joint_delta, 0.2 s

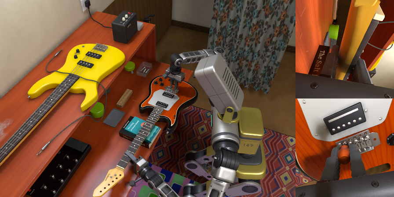R joints 25 88 -12 123 -83 99 152, 322 -368 103, 2 5 -100, 89 -46 0, 17. L joints 17 51 -34 114 -136 6 94, 518 145 85, 78 -63 -1, -3 -5 100, 22. Torso joints 222. Base. Camera 263 916 1368, 12 -67 -73, -99 -15 -3

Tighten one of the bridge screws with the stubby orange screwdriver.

R504494505497501511207483 L499500496495501493500478 B500500500
